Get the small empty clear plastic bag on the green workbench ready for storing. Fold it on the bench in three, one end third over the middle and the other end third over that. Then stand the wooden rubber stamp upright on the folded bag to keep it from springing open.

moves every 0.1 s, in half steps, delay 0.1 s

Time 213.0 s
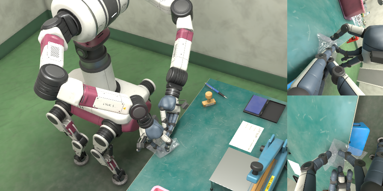C544 R486811497532594491414533539016t500482644i523603629m500515646r477602629e400715499 L487806514467553422435427478000t500480643i523491655m500468658r477490655e518744632

R500510500503492506500m500515503 Lt500483489m500522498
R500510500503490508500m500515504 Lt500482488m500516499
R500510500503488510500 Lt500483489m500522498
R500510500503488510500t500502500i500499501m500501501r500499501 Lt500482488m500516499
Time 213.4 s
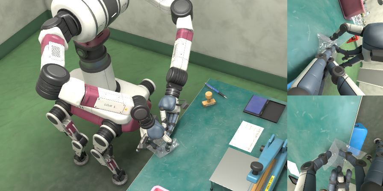C544 R487811497529596494411529535017t500482644i523603629m500516646r477602629e402715499 L487806514467553422435427478000t500480643i523491655m500468658r477490655e518744632

R500510502503488508500t500505498i500495504m500493498r500496504 Lt500483489m500522498
R500510500503488508500t500507498i500494505m500491497r500494505 Lt500482488m500516499
R502508500503486510500t500506498i500494505m500493498r500494505 Lt500483489m500522498
R504504500503486510500t500503500i500494505m500497500r500494505 Lt500482488m500516499
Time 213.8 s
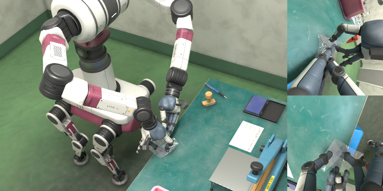C544 R486812497522597499406522527007t500485643i523598633m500509644r477598633e404715500 L487806514467553422435427478000t500480643i523491655m500468658r477490655e518744632

R504502502503488508500i500494505m500501501r500494505 Lt500483489m500522498
R502504502501492506500t500500501i500494504m500502502r500495503 Lt500482488m500516499
Ri500499501m500503502r500501499 Lt500483489m500522498
Ri500503498r500504497 Lt500482488m500516499
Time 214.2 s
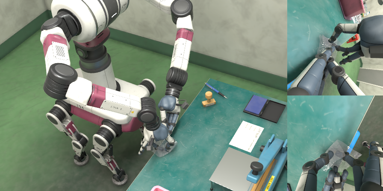C544 R487813498517599501403517520004t500487644i523591638m500508644r477591639e408716500 L487806514467553422435427478000t500480643i523491655m500468658r477490655e518744632

Ri500503497r500507494 Lt500483489m500522498
Ri500505496r500507495 Lt500482488m500516499
Rt500499501m500504502r500505495 Lt500483489m500522498
Ri500503498r500506495 Lt500482488m500516499
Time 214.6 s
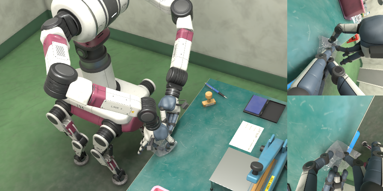C544 R487812498517599501403516520004t500487644i523596635m500508644r477595636e408716501 L487806514467553422435427478000t500480643i523491655m500468658r477490655e518744632

Ri500501499 Lt500483489m500522498
Ri500502498 Lt500482488m500516499
Lt500483489m500522498
Ri500504496 Lt500482488m500516499
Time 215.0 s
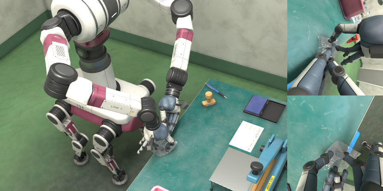C544 R487812498517599501403516520004t500487644i523597634m500508644r477598634e408716501 L487806514467553422435427478000t500480643i523491655m500468658r477490655e518744632

Rr500503497 Lt500483489m500522498
Lt500482488m500516499
Lt500483489m500522498
Lt500482488m500516499
Lt500483489m500522498
Lt500482488m500516499
Lt500483489m500522498
Lt500482488m500516499
Rr500505496 Lt500483489m500522498
R500504498502500502500 Lt500482488m500516499
R502506498501500508500 Lt500483489m500522498
R502506498501500510500 Lt500482488m500516499
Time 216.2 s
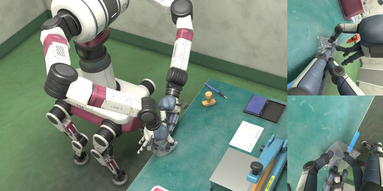C544 R487812498516599502403515520004t500487644i523596634m500508644r477600632e408716501 L487806514467553422435427478000t500480643i523491655m500468658r477490655e518744632

Lt500483489m500522498
R500506500 Lt500482488m500516499
R502506500 Lt500483489m500522498
R504506498 Lt500482488m500516499
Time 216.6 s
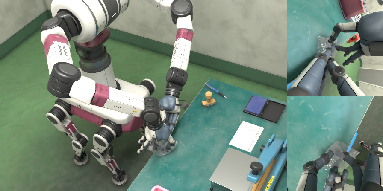C544 R487812498512599502403512520004t500487644i523596634m500508644r477601631e411716501 L487806514467553422435427478000t500480643i523491655m500468658r477490655e518744632

R504506498 Lt500483489m500522498
R506508499 Lt500482488m500516499
R506508499 Lt500483489m500522498
R506508499 Lt500482488m500516499
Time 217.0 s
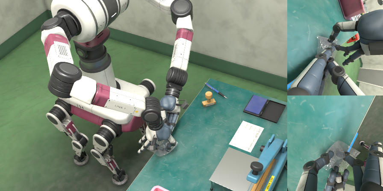C544 R488812498512599502403511520004t500488644i523596634m500509645r477601630e412716501 L487806514467553422435428478000t500480643i523491655m500468658r477490655e518744632

R506508499 Lt500483489m500522498
R508508499 Lt500482488m500516499
R508508499 Lt500483489m500522498
R508508499 Lt500482488m500516499
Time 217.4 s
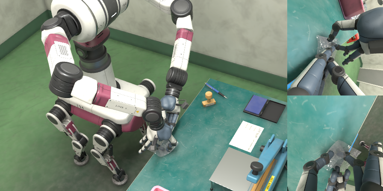C544 R489812497512599502403511520005t500488644i523596634m500511645r477601630e413716502 L487806514467553422435428478000t500480643i523491655m500468658r477490655e518744632

R508508499 Lt500483489m500522498
Rt500498501 Lt500482488m500516499
Lt500483489m500522498
R504508500 Lt500482488m500516499
